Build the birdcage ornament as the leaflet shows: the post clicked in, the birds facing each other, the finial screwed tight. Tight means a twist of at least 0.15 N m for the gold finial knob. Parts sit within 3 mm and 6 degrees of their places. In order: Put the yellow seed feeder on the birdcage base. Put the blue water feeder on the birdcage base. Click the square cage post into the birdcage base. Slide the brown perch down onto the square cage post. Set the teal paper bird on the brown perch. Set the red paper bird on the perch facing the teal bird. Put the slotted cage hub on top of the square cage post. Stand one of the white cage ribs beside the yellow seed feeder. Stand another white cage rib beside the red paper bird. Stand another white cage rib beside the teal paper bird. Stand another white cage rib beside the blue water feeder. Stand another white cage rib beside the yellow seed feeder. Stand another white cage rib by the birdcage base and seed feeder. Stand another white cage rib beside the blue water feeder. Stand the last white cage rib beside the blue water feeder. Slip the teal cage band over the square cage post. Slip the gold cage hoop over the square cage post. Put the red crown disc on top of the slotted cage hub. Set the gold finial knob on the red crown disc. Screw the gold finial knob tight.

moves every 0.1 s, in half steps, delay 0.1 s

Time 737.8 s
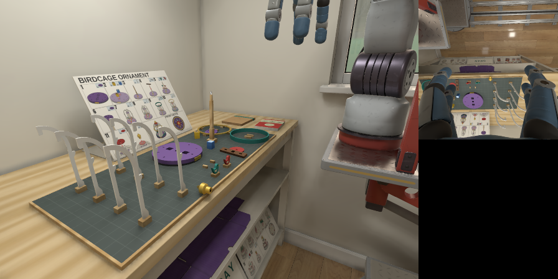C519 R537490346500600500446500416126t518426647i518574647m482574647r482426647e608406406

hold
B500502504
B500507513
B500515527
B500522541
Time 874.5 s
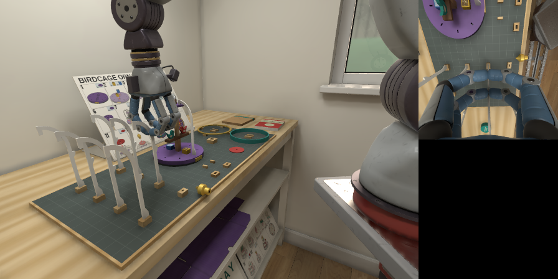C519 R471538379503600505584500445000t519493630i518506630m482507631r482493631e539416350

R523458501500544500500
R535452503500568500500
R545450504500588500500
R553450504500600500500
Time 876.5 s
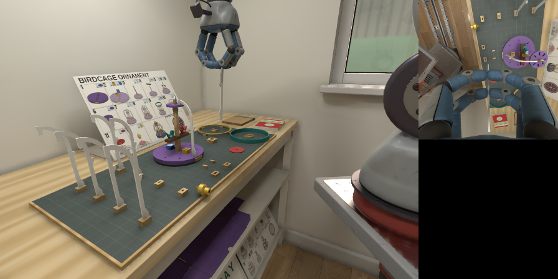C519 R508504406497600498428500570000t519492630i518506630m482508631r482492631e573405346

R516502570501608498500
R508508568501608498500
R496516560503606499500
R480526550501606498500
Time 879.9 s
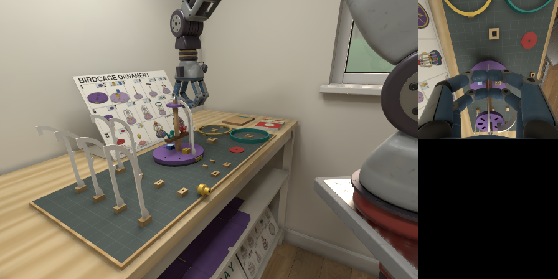C519 R486537442500600500583500444000t519492630i518506630m482508631r482492631e542426381

R500506500
hold
hold
R500500500i500499499m500498498r500502498
Rt500497500i500503500m500502499r500499499
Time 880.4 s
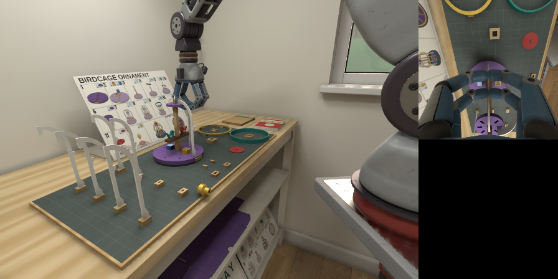C519 R486538442500600500583500444000t519492630i518506630m482508631r482492631e541426382

Rt500494501i500508501m500506500r500494500
Rt500493501i500509501m500507500r500493500
hold
hold
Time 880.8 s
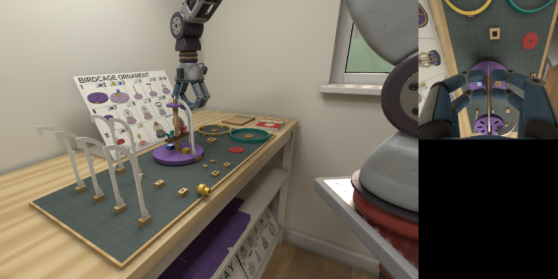C519 R486538442500600500583500444012t518485631i518514631m482514630r482486630e541426382

Ri500501500
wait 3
R503492505
R507484511500498500500
R512466516500492500500
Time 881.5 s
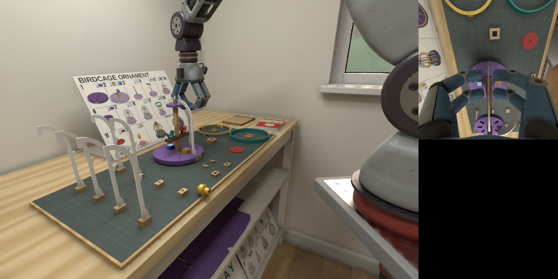C519 R486537442500600500583500444014t519485631i518515631m482515630r482485630e542426382

R512454516500482500500
R507448511500460500500
R501452498500436500500
R492458485500412500500
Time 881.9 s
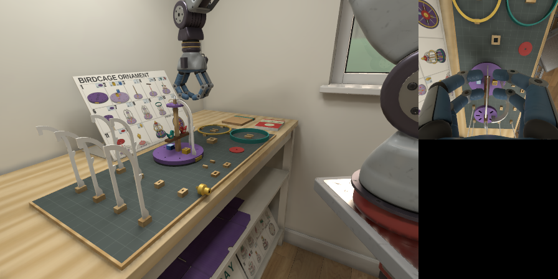C519 R488529445500600500590500457014t518485631i518515631m482515630r482485630e545424381

R486466477500398500500
R483472474500392500500
R484474472502390501500
R482480469502390501500
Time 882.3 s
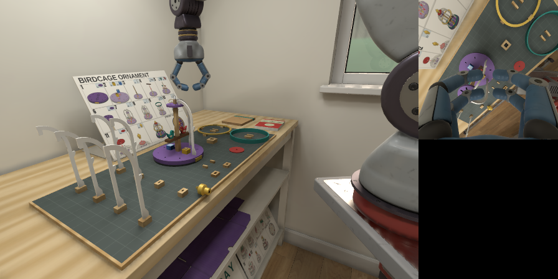C519 R486521441500600501597500524014t519485631i518515631m482515630r482485630e546422376

R480486469500390500500
R479492466500390500500
R478498464499388502500
R478500464499390502500
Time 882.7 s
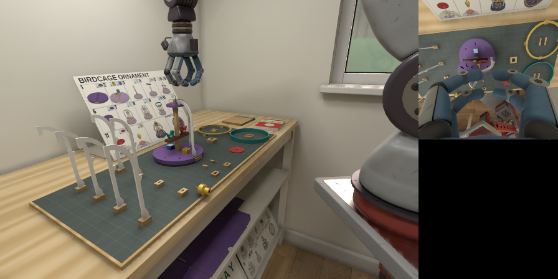C519 R482518434499600501552499586014t519485631i518515631m482515630r482485630e546420372

R478502464499390502500
R478502464500390500500
R478502464500390500500
R478502464499390502500
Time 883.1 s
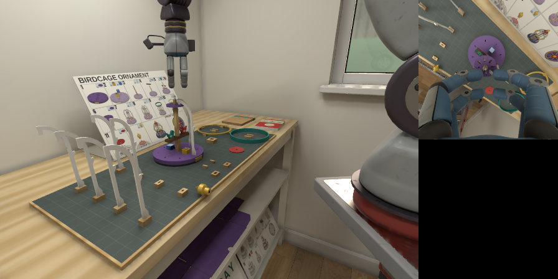C519 R478518427498600500476500597014t518485631i518515631m482515630r482485630e545419369

R478504464497390501500
R478506464497390501500
R478510464498390499500
R478508464500390500500
